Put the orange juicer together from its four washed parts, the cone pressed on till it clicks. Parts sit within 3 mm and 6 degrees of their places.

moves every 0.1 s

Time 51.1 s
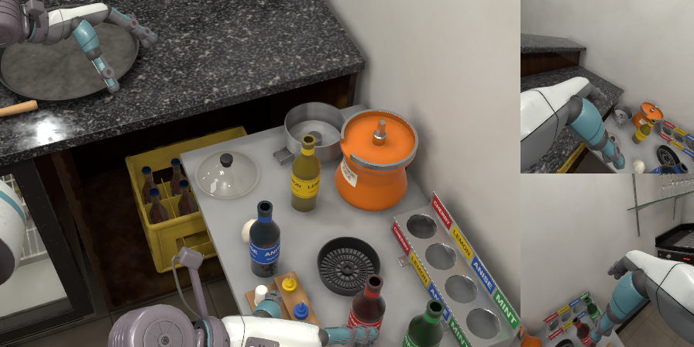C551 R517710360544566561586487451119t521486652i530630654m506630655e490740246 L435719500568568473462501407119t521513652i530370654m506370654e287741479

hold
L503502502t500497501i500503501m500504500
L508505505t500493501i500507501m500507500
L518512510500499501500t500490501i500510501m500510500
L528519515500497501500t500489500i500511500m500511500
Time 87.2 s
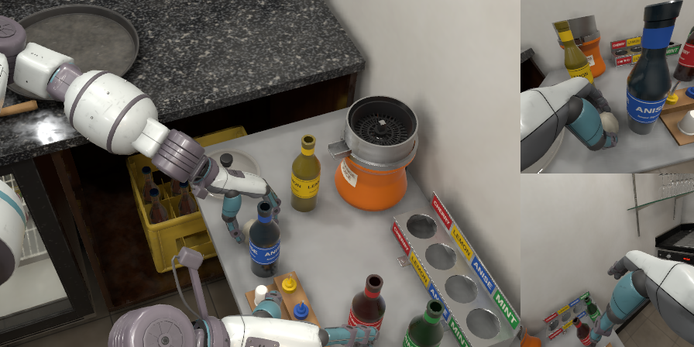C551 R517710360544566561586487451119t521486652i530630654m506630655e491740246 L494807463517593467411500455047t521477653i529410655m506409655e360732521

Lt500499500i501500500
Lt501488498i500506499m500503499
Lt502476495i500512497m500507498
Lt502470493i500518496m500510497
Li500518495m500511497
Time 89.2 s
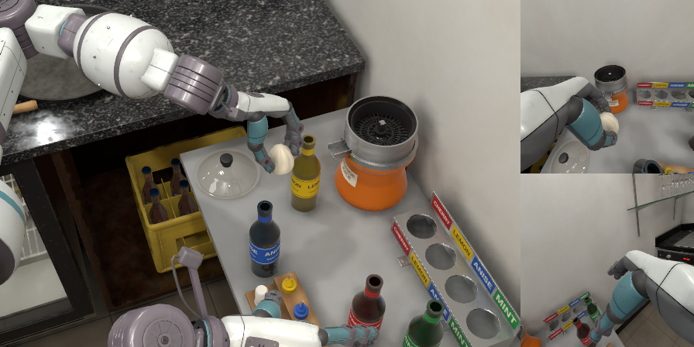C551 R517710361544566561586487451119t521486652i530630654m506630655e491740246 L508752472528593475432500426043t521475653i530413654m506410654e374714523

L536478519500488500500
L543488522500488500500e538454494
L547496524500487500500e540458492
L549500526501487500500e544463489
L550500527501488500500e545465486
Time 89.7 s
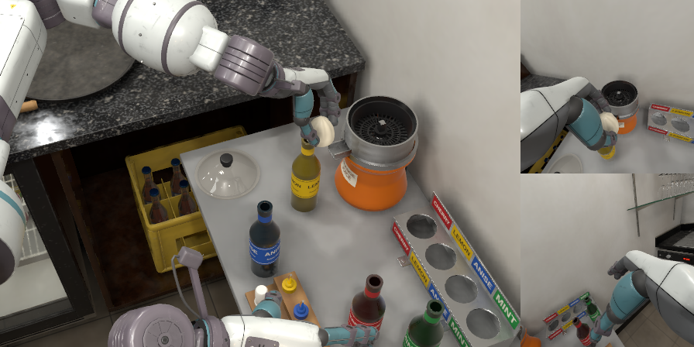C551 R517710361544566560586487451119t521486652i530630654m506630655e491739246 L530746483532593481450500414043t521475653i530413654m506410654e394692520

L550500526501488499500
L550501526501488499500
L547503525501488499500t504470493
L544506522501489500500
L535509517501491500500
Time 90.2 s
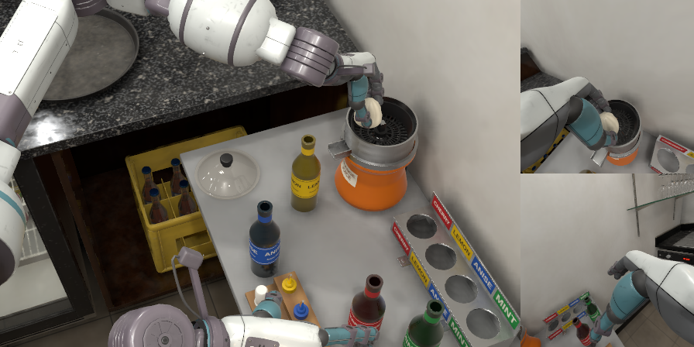C551 R517710360544566560586487451119t521486652i530630654m506630655e491739247 L552746495535593487466500406043t522475653i530413654m506410654e417679511

L524511512501494499500
L512511507501496499500
L504508504
L500504501
hold
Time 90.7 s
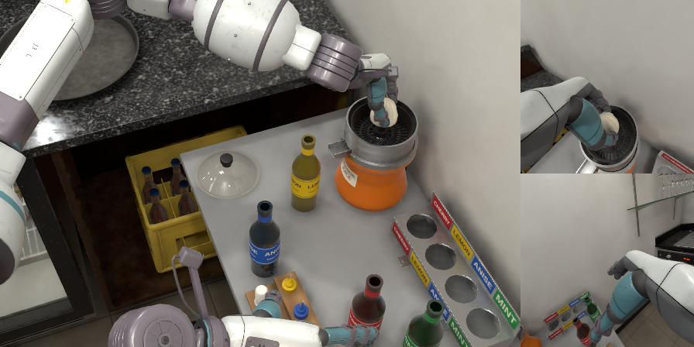C551 R517710361544566561586487451119t521486652i530630654m506630655e490740246 L562750499536593491474501403043t522475653i530413654m506410654e424678507

L500501500
hold
hold
hold
hold
L500504501
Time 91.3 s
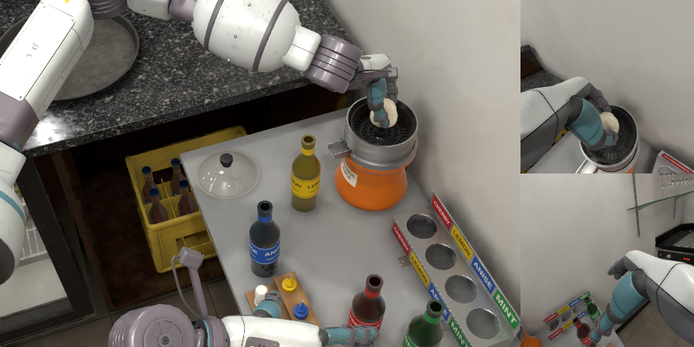C551 R517710361544566561586487451119t521486652i530630654m506630655e490740246 L562751499536593491474501403043t522475653i530413654m506410654e424678507

L500509501501500500500
L500515501
L500516500
L500513500
L500511500t501471492
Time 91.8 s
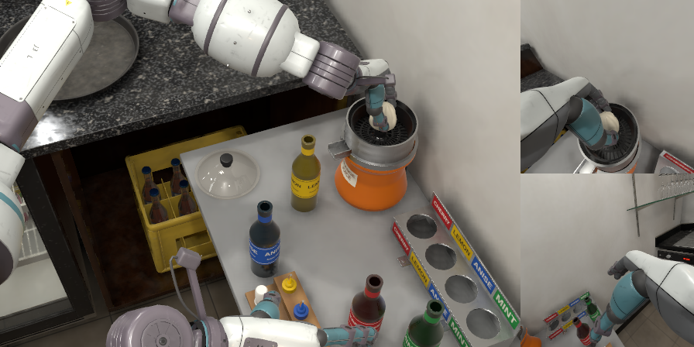C551 R517710360544566561586487451119t521486652i530630654m506630655e490740246 L561754499537593492474502403043t524475653i530412654m506410654e425679508

L501508500
L501506501
hold
L501505501
hold
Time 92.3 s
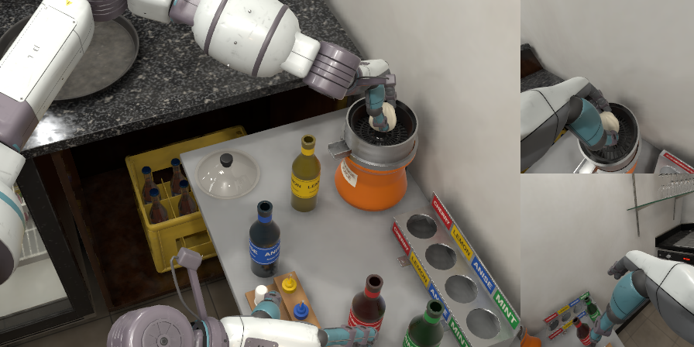C551 R517710360544566561586487451119t521486652i530630654m506630655e490740246 L561754499536593492474502403043t524475653i530412654m506411654e425679507

hold
L501505500500502500500
L501505501500508500500
L501505501500514500500
L501505502500518500500
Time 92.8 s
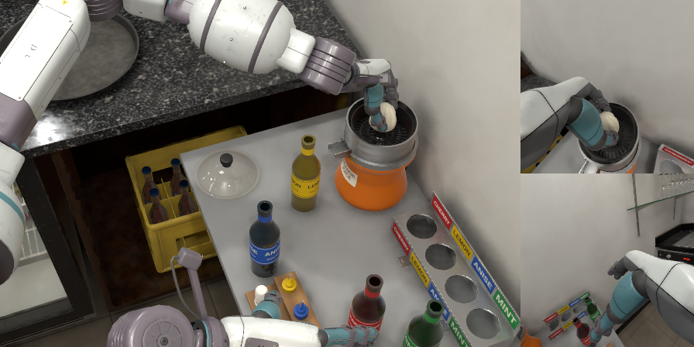C551 R517710360544566561586487451119t521486652i530630654m506630655e490740246 L562754499535593488462502408043t524475653i530412654m506410654e423680509

L501505501500519500500
L501505501499519500500
L501505501499519500500
L501505501499519500500
L501505501500519499500
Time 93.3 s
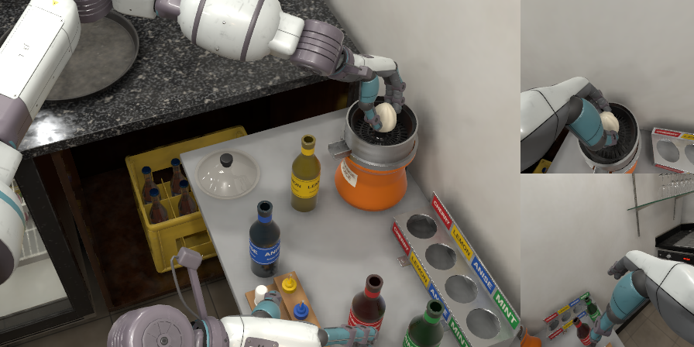C551 R517710360544566561586487451119t521486652i530630654m506630655e490740246 L562754499528593477434502425043t524475653i530412654m506410654e416684513

L501504501500519499500
L501504501499519500500
L502504501499519500500
L501504501499517500500
L501503501500511499500
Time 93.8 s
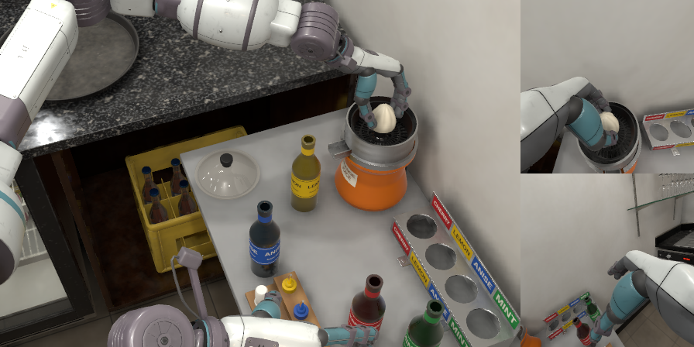C551 R517710360544566561586487451119t521486652i530630654m506630655e490740246 L561756499520593469414501449043t523475653i530413654m506410654e413687515

L501502500
L501500499
L500501500
L500502500
hold
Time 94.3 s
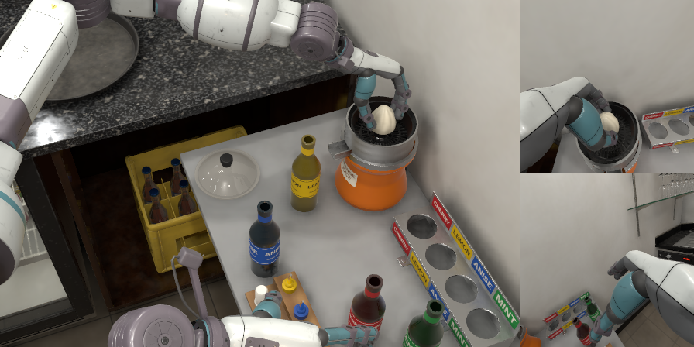C551 R517710360544566561586487451119t521486652i530630654m506630655e490740246 L562756499520593469413502450043t523475653i530413654m506410654e413688515

Lt503470493
hold
L500501500t503465490i499521494m500512496
L501506500t504458486i499526492m500515495
L501511500t504457485i499527491
L500514500t505455485i499529491m501517495
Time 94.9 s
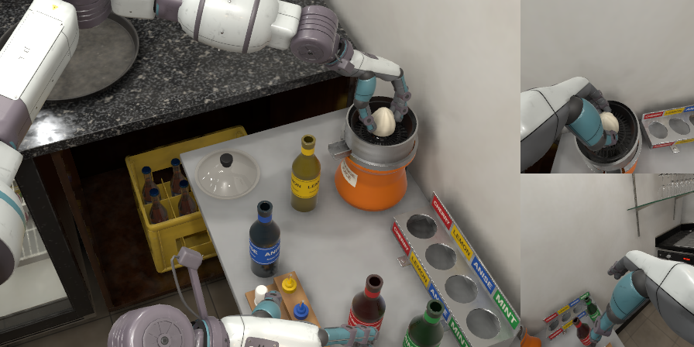C551 R517710360544566561586487451119t521486652i530630654m506630655e490740246 L562758499520593469413502450042t523474653i530413654m505411654e414689515

L500515500
L500513501
L500516501500500501500
L501519500t502455485
L501521500
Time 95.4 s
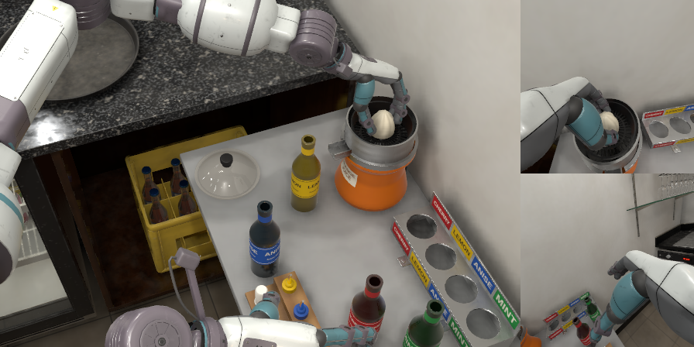C551 R517710360544566561586487451119t521486652i530630654m506630655e490740246 L562760499521593469413503451042t525474653i530413654m505411654e414689515

L501523500
L501525501
hold
hold
L501523500
L501519500
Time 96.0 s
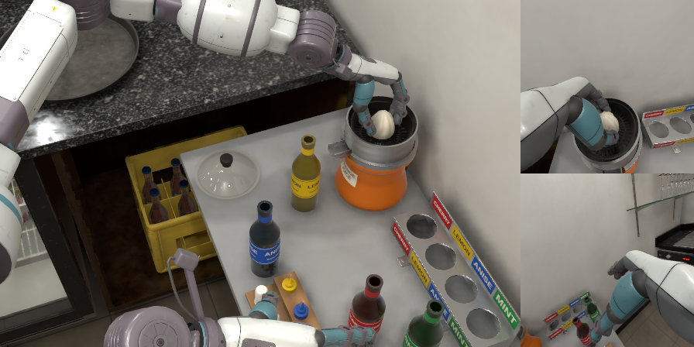C551 R516710360544566561586487451119t521486652i530630654m506630655e490740246 L561760499521593469413503450042t525474653i530413654m505411654e414690515

L501514500
L501511500
L501508500
L501505500
L501502500
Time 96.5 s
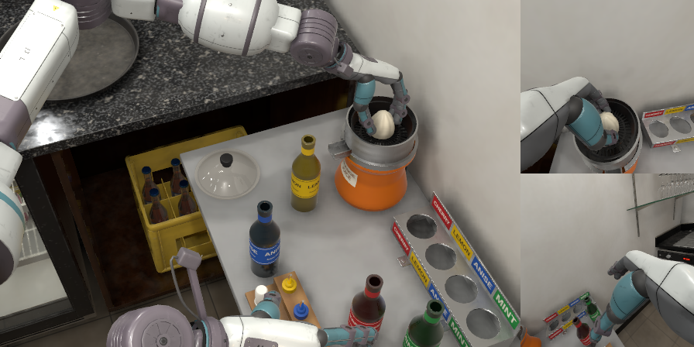C551 R517710360544566561586487451119t521486652i530630654m506630655e490740246 L562760499520593469413502450042t524474653i530413654m505411654e414689515

L501500500
L501497500
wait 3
L500500500
hold
hold
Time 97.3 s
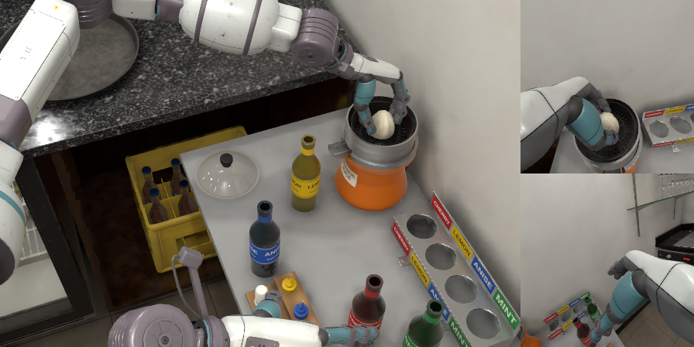C551 R517710361544566561586487451119t521486652i530630654m506630655e491739246 L562760499520593469413502450042t524475653i529414654m505412654e414689515

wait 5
Lt502467491i500520494m501511496
Lt500490499i500506499m500503499
Lt500501500i500499500m500499500
hold
Li500499500m500499500
Lt500500499m500499500
Lt500502500i500497500m500497500
Lt499505500i500493500m501493500
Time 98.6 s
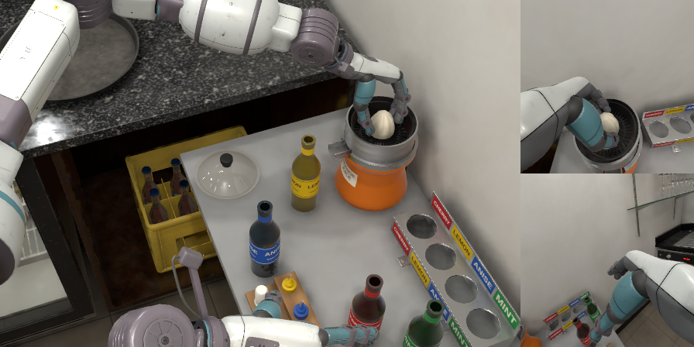C551 R517710360544566561586487451119t521486652i530630654m506630655e490740246 L562760499520593469413502450049t524479653i530410655m505408655e414689515

Lt498506500i500491500m501492500
Lt498503500i500494500m501496500
Lt499500500i500498500
Lt499498500
R500501502 L500499500
R499502507e503491499 L500493500
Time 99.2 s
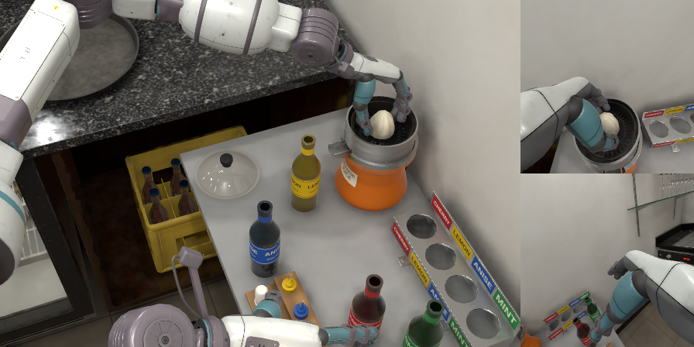C551 R517710361544566561586487451119t521486652i530630654m506630655e491740247 L562759499520593469413502450058t522481653i530403655m506403655e414689515

R497505515501499500500e504481499 L500484500
R495508528502497500500e507474504 L499473501
R493512539502496500500e512486520 L498464503
R491515548503496501500e515500537 L495459509499499500500
R490518554503495501500e516511545 L492459517499498500500
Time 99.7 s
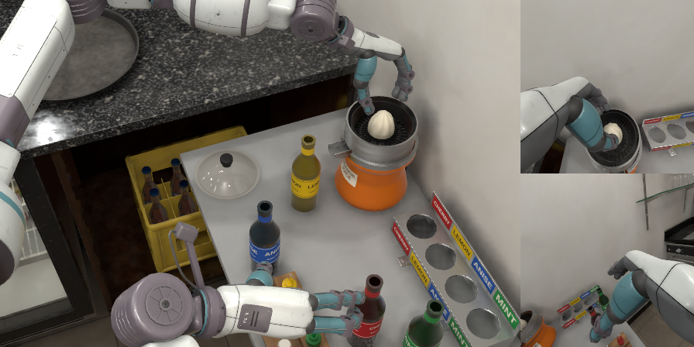C551 R514716379540564565589490455119t521486652i530630654m506630655e495733254 L560743501520593469414502449058t521481653i530403655m506403655e411686515

R490518557503495500500e514512548 L487460527500496500500
R489519556503495500500e512514547 L482463534500495501500
R487516555504495500500e509513546 L480461538500494500500
R486518553504495501500e506514547 L479464538500494500500
R486517553504495500500e505513544 L481465536500494500500
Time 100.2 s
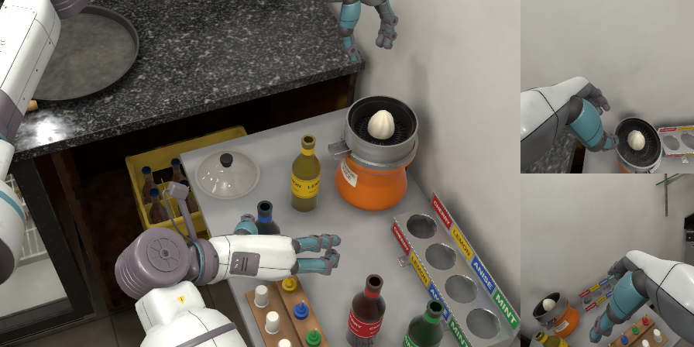C551 R507725407534561572592493463119t521486652i530630654m506630655e501739278 L551724519523593471419502441058t521481653i530403655m506403655e402685517

R485518554503495500500e503513545 L484470531500495501500
R485518554503495500500e501512545 L488478523
R485518554504495501500e499512544 L493486515500498500500
R485518553504495500500e497512542
R485517553504496500500e496512542 L500498502
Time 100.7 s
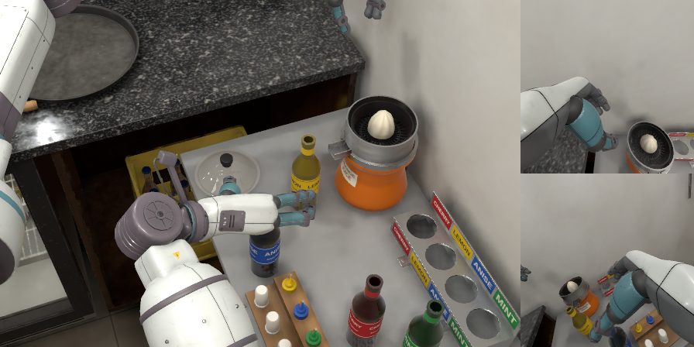C551 R500733432528557577595495469119t521486652i530630654m506630655e501745301 L547715528524593471422501438058t521481653i530403655m506403655e398685518

R485517553504496500500e494512541
R485520552503495501500e492513539
R486523550503495500500e493508534
R486527547504495500500e498491528
R486533543504495500500e500488522
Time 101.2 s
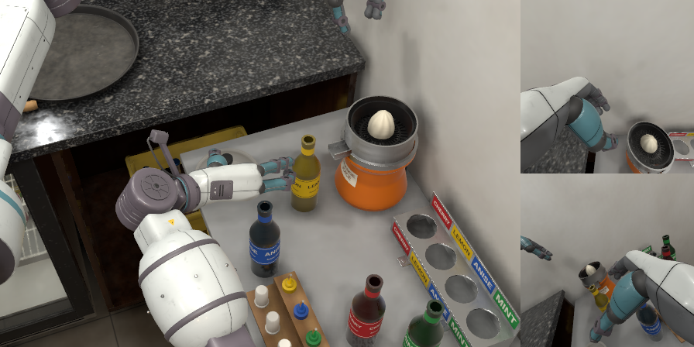C551 R491745461521552583597497477119t521486652i530630654m506630655e498748320 L547715528524593472422501438058t521481653i530403655m506403655e398685518

R487538539504495500500e495501520
R487544536503495501500e490519519
R487545536503495501500e487525519
R488546535504495501500e480540518
R487546535504495501500e473552517
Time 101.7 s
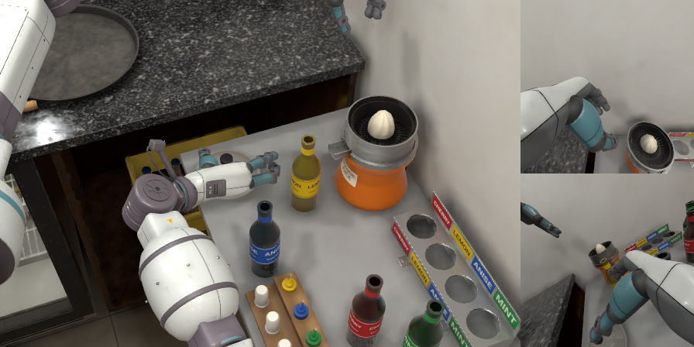C551 R483766480513547587599499486119t521486652i530630654m506630655e493756331 L547715528524593472422501438058t521481653i530403655m506403655e398685518

R487547535503495501500e466560517
R487545535503496500500e466552517
R488543532504496500500e464548515
R490538528503496500500e470536512
R493528520502497500500e480522509
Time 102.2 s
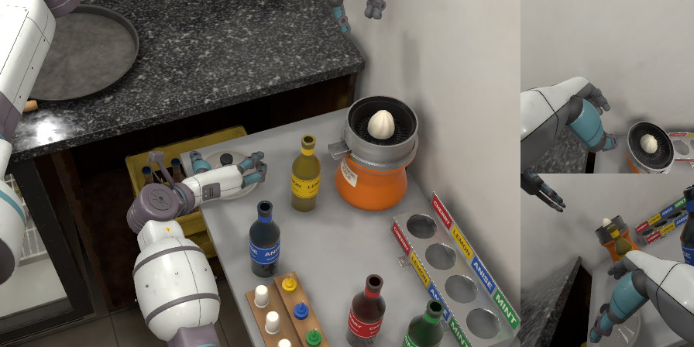C551 R477787497506543590600500493119t521486652i530630654m506630655e476780340 L547715528524593472422501438058t521481653i530403655m506403655e398685518

R496517512e490509506
R499508505501500500500e496504502
hold
R501501499
hold
hold
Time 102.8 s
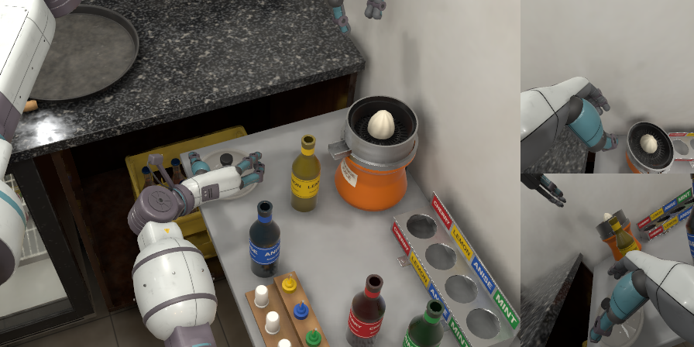C551 R476790499506542590600500494119t521486652i530630654m506630655e473783342 L547715528524593471422501438058t521481653i530403655m506403655e398685518

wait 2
Ri498500500m500490500
Ri496500500m500463493
Ri493500499m501435468
Ri494500499m502438450
Rm503463448
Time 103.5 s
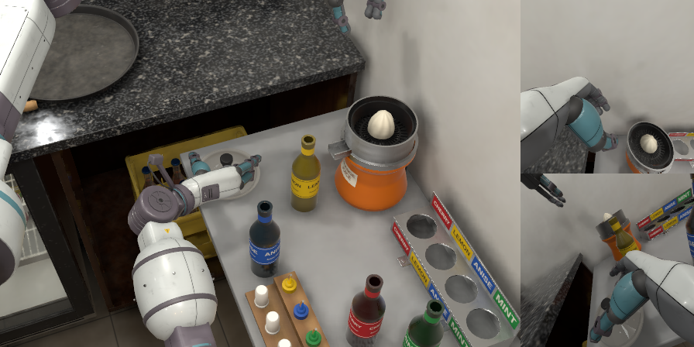C551 R476790499506542590600500494088t521486652i523629653m507560616e473783342 L547715528524593471422501438058t521481653i530403655m506403655e398685518

hold
Ri499500500
Rm500499496
hold
Rt500501500i500492502
R500501501t500504501i500489502e497504499
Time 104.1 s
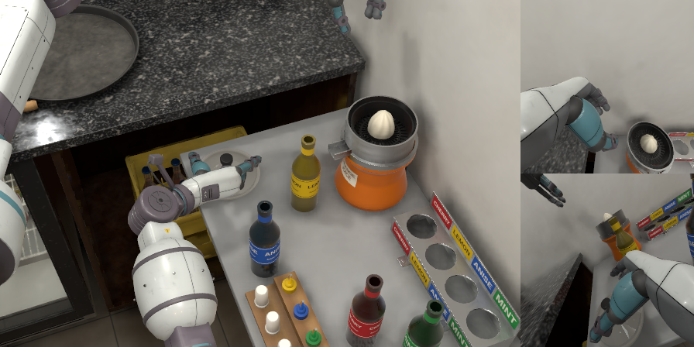C551 R476790499506542590600500494084t522486652i522628653m508554593e473783342 L547715528524593471422501438058t521481653i530403655m506403655e398685518

R500502501t500507501i500487501e493509499
R500505502t500510501i500488500e490512500
R500507503t500511501i500489500e489513500
R500509504t500511500i500489500e490511501
R500509504t500511500i500489500e493507501
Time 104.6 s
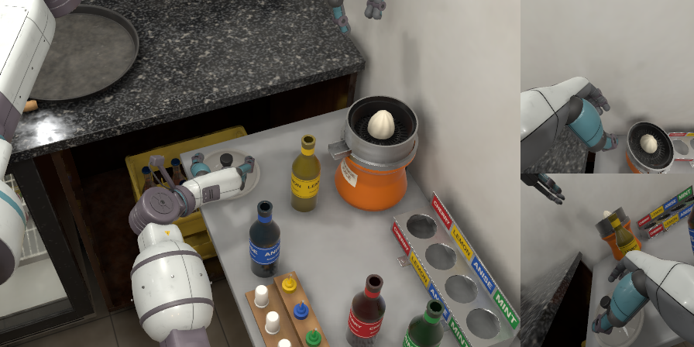C551 R476792500506542590600500494061t522500653i522608654m508554593e469788342 L547715528524593471422501438058t521481653i530403655m506403655e398685518

R500509504t500511500i500489500e495504502
R500508503t500511500i500489500e497502502
R500507503t499511500i500489500
R500506503t500510500i500495500
R500506503t500510500i500496500
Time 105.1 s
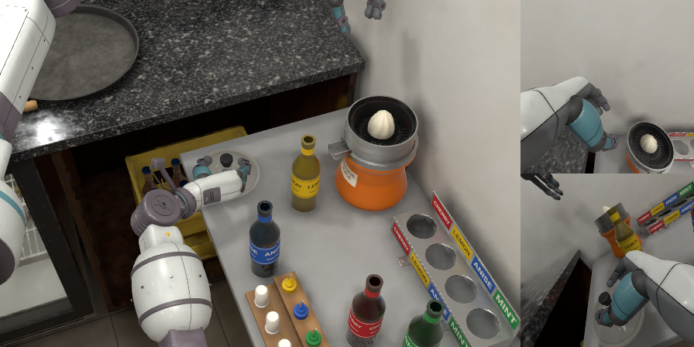C551 R476796502506542590600500494036t521517653i522592654m508554593e467789343 L547715528524593472422501438058t521481653i530403655m506403655e398685518

R500506503t500499500
R500506503t501511499i502485498m500500498
R500505503t500501500i500499500m501500500
R500503502t500504500
R500502501t500501500m500500501
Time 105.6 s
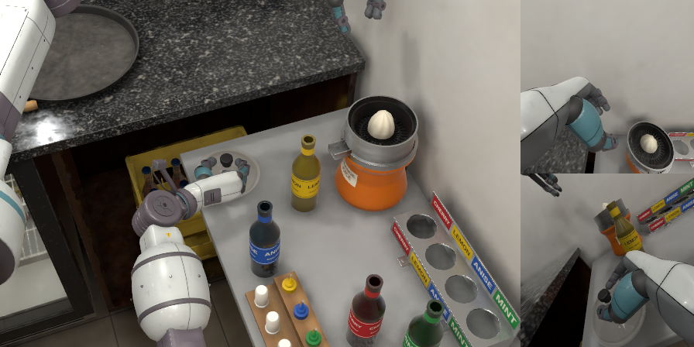C551 R476799503506542590600500494027t522524653i522588654m509554593e465790344 L547715528524593472422501438058t521481653i530403655m506403655e398685518

Rt500502500
hold
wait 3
Rt500503500i500498500
Rt499505500i500496500
hold
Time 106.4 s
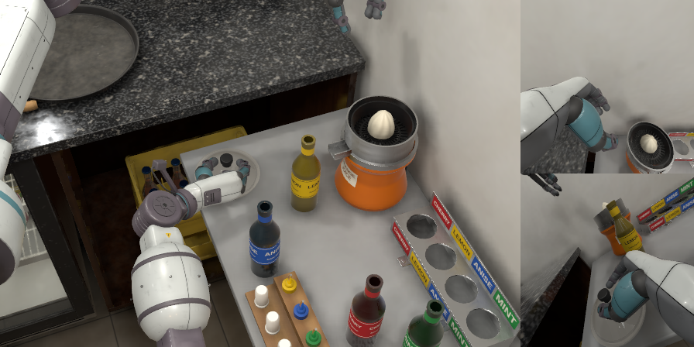C551 R476799504506542590600500494022t521529653i522588655m508554593e465790344 L547715528524593471422501438058t521481653i530403655m506403655e398685518

Rt499504500i500496500
Rt500504500i500496500
Rt500504500i500496500
Rt500504500i500496500
Rt500504500i500496500
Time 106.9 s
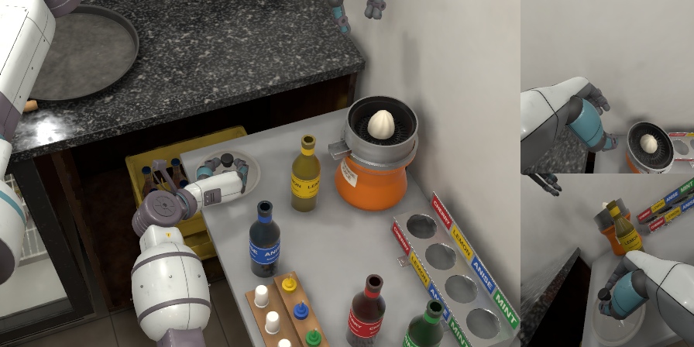C551 R476799504506542590600500494014t521534653i523583655m508554593e465790344 L547715528524593471422501438058t521481653i530403655m506403655e398685518

Rt500504500i500496500
Rt500501500i500499500
Rt501507498i501493498m500500498
Rt501514496i502487496m500499496
R500499500t502517495i503483495
R500495500t502517495m500500496e503496500
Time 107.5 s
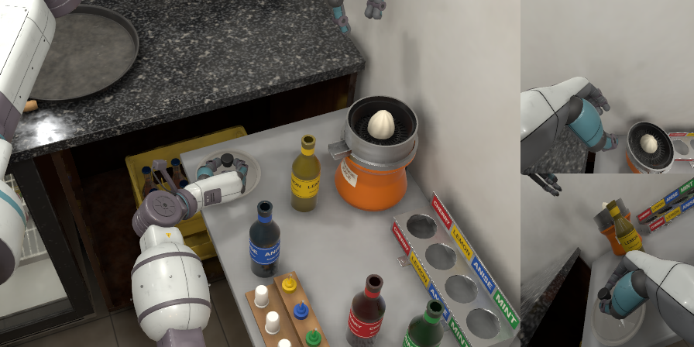C551 R476799504506542590600500494010t521537653i523580654m509553589e465790344 L547715528524593471422501438058t521481653i530403655m506403655e398685518

R501487500t502518495i503483495m500500496e505493501
R503478501m500500496e508490503
R507469502i502482495m500500496e510487505
R515461504t502520494i503480494m500500496e513481506
R523456506t502522493i503478493m500500496e516475507
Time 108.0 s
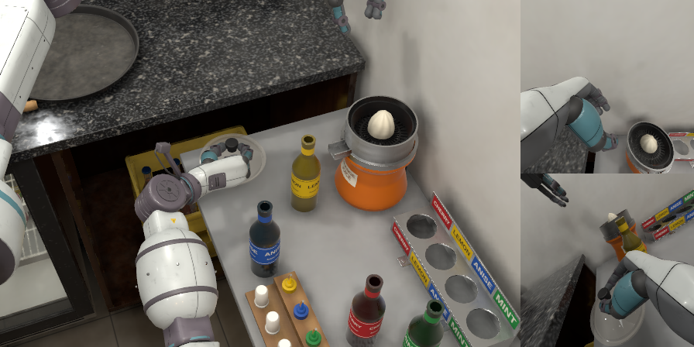C551 R480785505506542590600500494010t521537653i523580654m509554583e470785346 L547715528524593471422501438058t521481653i530403655m506403655e398685518

R529454507t503522493m500500496e526459507
R531453508m500501497e533446507
R533450508e533439506 L500500500
R533451508e527442507
R533450508m500501499e524441505
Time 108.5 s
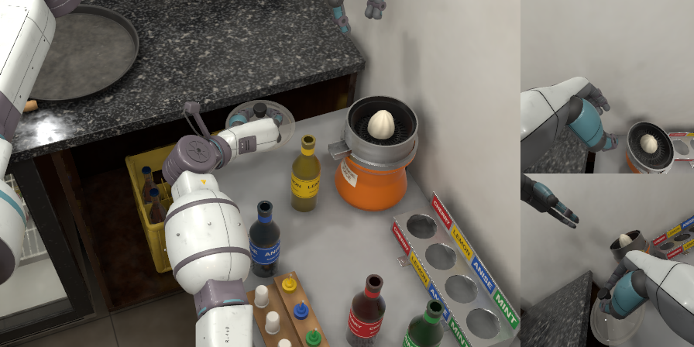C551 R496761509506542590600500494010t521537653i523580654m509555579e484759350 L547715528524593472422501438058t521481653i530403655m506403655e398685518

R532452507e520442504
R533453506e517441503
R535455504e514444500
R538461498e513448496
R543468491e512460489
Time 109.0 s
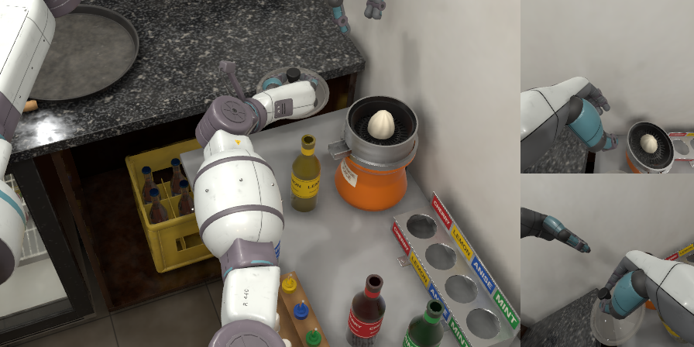C551 R514739511506543590600500494010t521537653i523580654m509555579e492731350 L547715528524593471422501438058t521481653i530403655m506403655e398685518

R547476484e511475483
R550482480e510486480
R551484477e511481478
R551487477e510473478
R551487478e508475482
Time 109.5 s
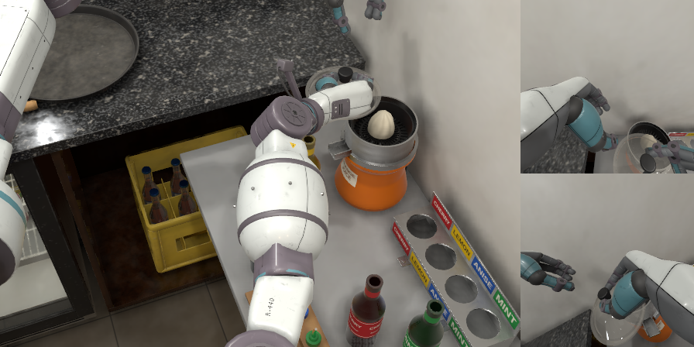C551 R540731501505543590600500494010t521537653i523580654m509555579e497719341 L547715528524593471422501438058t521481653i530403655m506403655e398685518

R549491483e504485488
R546501489e501496497
R539507496e499501505
R527512501e497507507
R515512503e497508507
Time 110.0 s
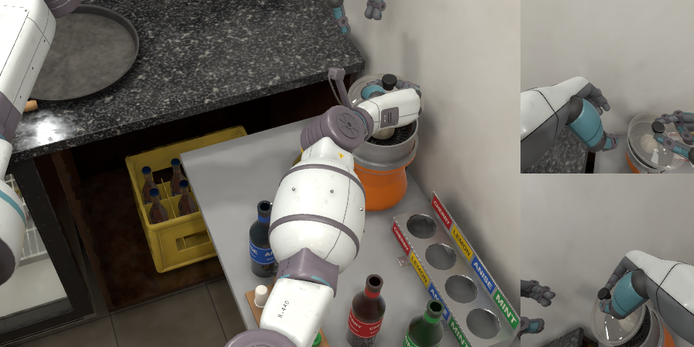C551 R559733498505543590600500494010t521537653i523580654m509555579e498716339 L547716528524593471422501438058t521481653i530403655m506403655e398685518

R506508502e498506504
R501505500e500503503
R500502500e500501502
hold
hold
hold
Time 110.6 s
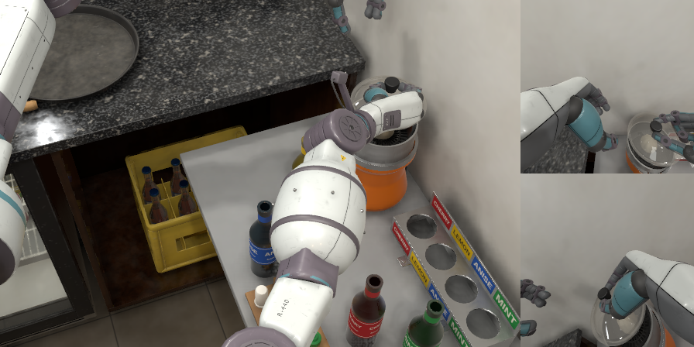C551 R560734498506543590600500494010t521537653i523580654m509555579e497717341 L547715528524593471422501438058t521481653i530403655m506403655e398685518

hold
R499503500
R498506500501500500500
R498513500
R498518500502500500500
R499522500e499515498
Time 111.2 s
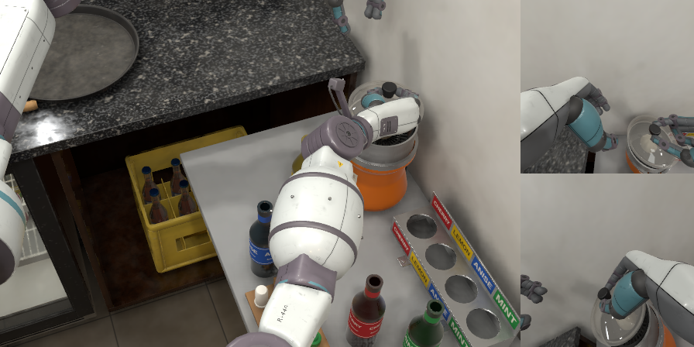C551 R559739498506541591600500494010t521537653i523580654m509555579e497722340 L547715528524593471422501438058t521481653i530403655m506403655e398685518

R499521500
R500517500
R499514500
R500509500
R500505500
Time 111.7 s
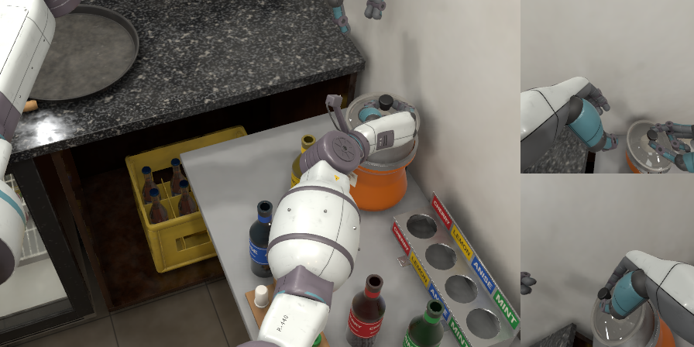C551 R559747498506541591600500494010t521537653i523580654m509555579e497727340 L547715528524593471422501438058t521481653i530403655m506403655e398685518

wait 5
Rt502511497i502489497
Rt499500500i500499500
Rt500499500i500501500
hold
Rt501500500i500501500
Rt500499500
Rt500495500i499504500m500500501
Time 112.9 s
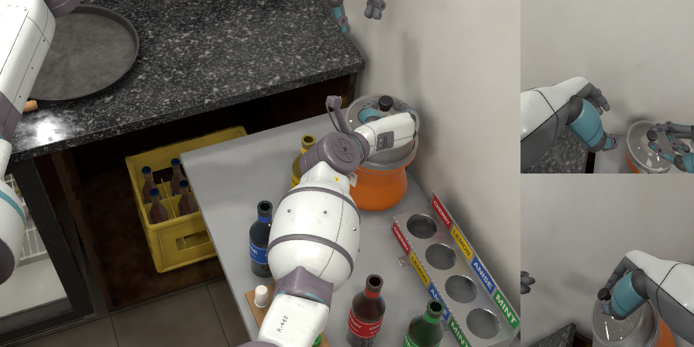C551 R559748498506541591600500494014t521534653i523583655m509555579e497728340 L547715528524593471422501438058t521481653i530403655m506403655e398685518

Rt500493500i499506500m500499507
Rt500495500m500500507
Ri500502500m500500507
Rm500500507
Rm500499506
